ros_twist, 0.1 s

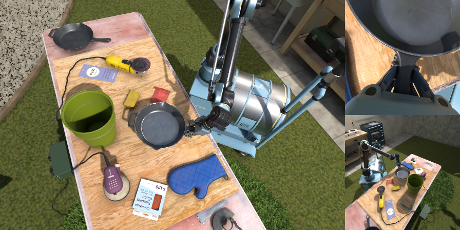R 273 606 61, 47 12 -87, 24 -97 0, 5. Camera 264 1097 1082, 10 -48 -87, -93 -35 8

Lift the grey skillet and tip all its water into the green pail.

twist: {linear: {x: 0.000, y: 0.000, z: 0.000}, angular: {x: 0.00, y: 0.00, z: 0.00}}
gripper: {position: 0.000}
